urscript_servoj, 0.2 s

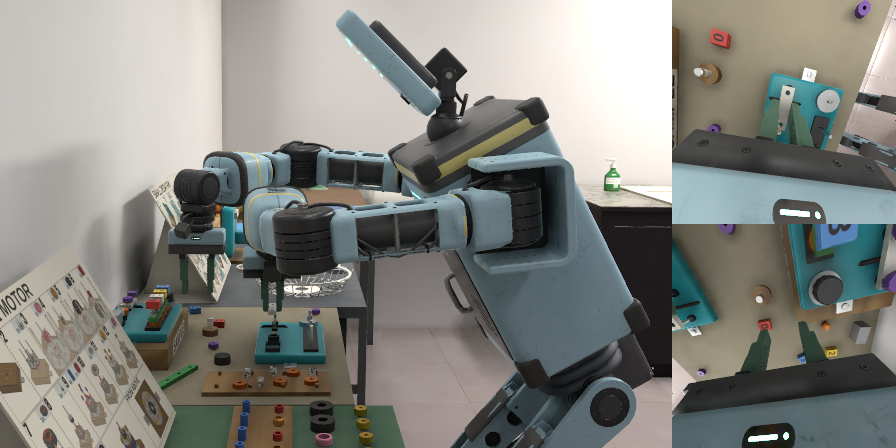R joints 123 23 -98 75 95 -85 -37, 603 -133 889, 0 0 -100, 100 -2 0, 40. L joints 113 14 -89 100 86 -73 -5, 449 -64 870, 0 -31 -95, -100 2 0, 15. Torso joints 374. Base. Camera 446 1525 1297, -8 -98 -16, -100 7 2
servoj([2.1531, 0.3959, -1.7076, 1.3033, 1.6570, -1.4808, -0.6471]) # right
rq_move(162) # right
servoj([1.9777, 0.2477, -1.5567, 1.7486, 1.4930, -1.2656, -0.0957]) # left
rq_move(220) # left
set_torso([0.374])
set_base([0.000, 0.000, 0.0000])

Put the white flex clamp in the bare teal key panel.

servoj([1.9747, 0.2327, -1.5649, 1.7541, 1.4820, -1.2564, -0.0723]) # left
rq_move(254) # left
